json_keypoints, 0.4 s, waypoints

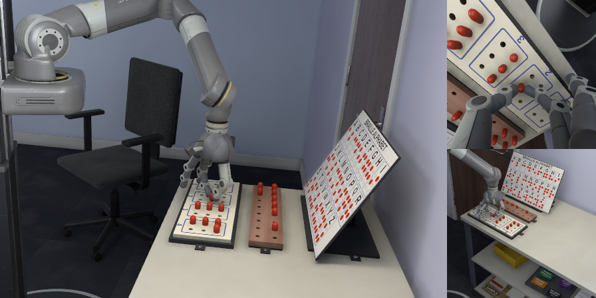R 508 -200 869, 0 0 -100, -44 90 0, 9, tips 0 -18 175, 30 95 176, 0 15 178, -30 97 176. Camera 199 -1419 1426, 25 91 -32, 97 -24 7
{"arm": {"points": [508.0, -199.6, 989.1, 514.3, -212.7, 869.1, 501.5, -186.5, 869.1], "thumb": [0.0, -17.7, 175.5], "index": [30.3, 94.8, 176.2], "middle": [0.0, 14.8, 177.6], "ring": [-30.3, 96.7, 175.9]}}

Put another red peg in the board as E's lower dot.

{"arm": {"points": [508.4, -199.5, 985.6, 515.3, -214.2, 865.6, 501.0, -184.8, 865.6], "thumb": [0.0, -20.4, 175.6], "index": [30.3, 95.6, 176.4], "middle": [0.0, 16.8, 177.9], "ring": [-30.3, 96.3, 176.1]}}
